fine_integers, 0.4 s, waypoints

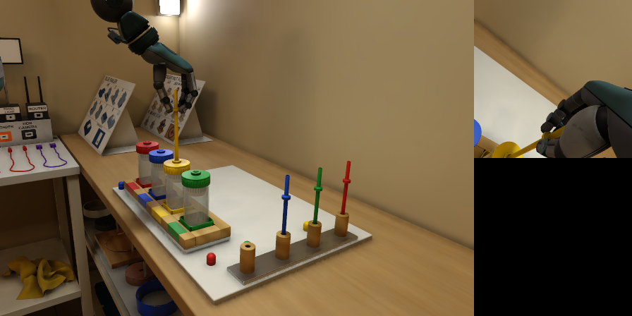R 464 -56 285, 2 -2 -100, 99 -16 2, 8, tips 15 35 124, 21 58 125, 4 58 125. Base. Camera 137 -797 418, 53 80 -30, 84 -55 2
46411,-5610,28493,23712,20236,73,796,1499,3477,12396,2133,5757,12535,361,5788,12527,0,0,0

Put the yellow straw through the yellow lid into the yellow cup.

46356,-5643,24687,23702,20218,86,0,1681,5129,11843,2032,4616,12114,412,5201,12304,-16,0,2
